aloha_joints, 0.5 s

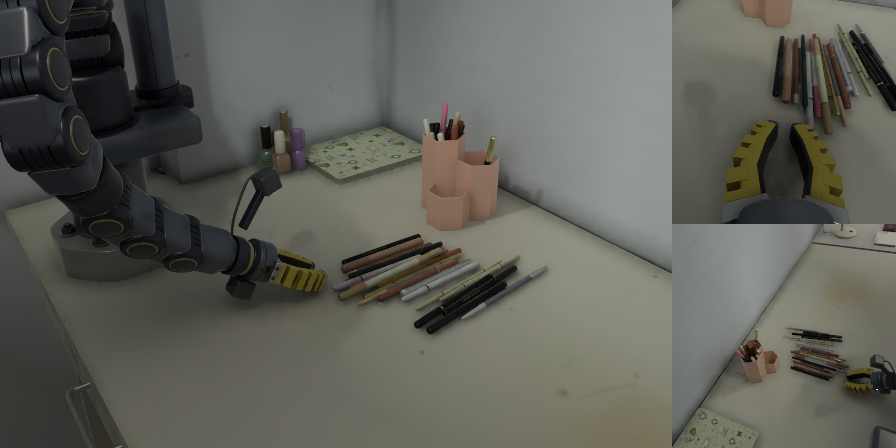R joints 7 25 15 34 83 13 -39, 228 164 19, 1 85 -52, 100 0 1, 13. Camera 913 -201 501, -76 45 -47, 53 85 -4
[0.114, 0.438, 0.265, 0.596, 1.448, 0.225, -0.679, 0.15]

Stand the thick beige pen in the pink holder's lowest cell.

[0.098, 0.450, 0.271, 0.588, 1.449, 0.229, -0.687, 0.13]
